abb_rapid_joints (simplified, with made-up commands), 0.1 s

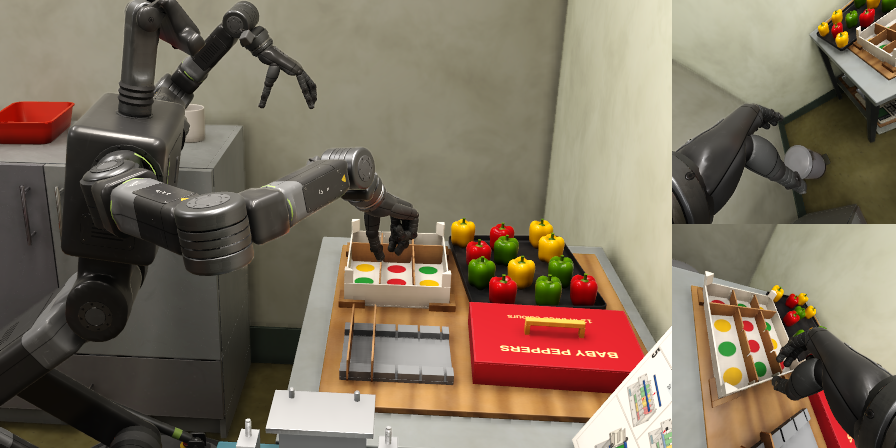R joints 112 57 -96 113 87 -51 18, 515 -158 923, 6 7 -100, 75 65 9, 22, tips 15 29 124, 23 65 125, 7 65 125, -10 41 66, -21 39 60. L joints -45 80 103 123 96 -99 24, 324 432 1051, 0 0 -100, -100 0 0, 96, tips 15 12 123, 21 -106 124, 4 -106 125, -13 -107 122, -28 -104 102. Torso joints 183. Base. Camera 368 -1514 1517, 4 93 -37, 100 -4 1
T_ROB_R: MoveAbsJ [112.2,57.5,-95.9,112.9,86.7,-50.9,18.2], v10, fine, tool0;
T_ROB_R: g_MoveTo 21.8;
T_ROB_R: Set_thumb [15.5,28.5,124.3];
T_ROB_R: Set_index [23.4,65.1,125.1];
T_ROB_R: Set_middle [6.5,65.4,124.8];
T_ROB_R: Set_ring [-9.8,40.5,66.0];
T_ROB_R: Set_little [-21.3,38.7,59.6];
T_ROB_L: MoveAbsJ [-45.5,80.4,102.9,122.9,96.5,-99.2,23.9], v10, fine, tool0;
T_ROB_L: g_MoveTo 96.0;
T_ROB_L: Set_thumb [15.0,12.0,123.1];
T_ROB_L: Set_index [21.1,-105.7,124.2];
T_ROB_L: Set_middle [4.0,-106.2,125.3];
T_ROB_L: Set_ring [-12.6,-106.9,121.5];
T_ROB_L: Set_little [-28.2,-104.4,102.2];
Set_torso [183.0];
Set_base [0.0,0.0,0.0];

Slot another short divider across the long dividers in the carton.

T_ROB_R: MoveAbsJ [113.4,63.5,-96.4,117.6,79.5,-54.4,29.1], v300, fine, tool0;
T_ROB_R: g_MoveTo 21.5;
T_ROB_R: Set_thumb [15.5,28.6,124.3];
T_ROB_R: Set_index [22.7,64.8,125.1];
T_ROB_R: Set_middle [6.5,64.7,124.7];
T_ROB_R: Set_ring [-9.8,40.5,65.4];
T_ROB_R: Set_little [-20.9,38.0,58.9];
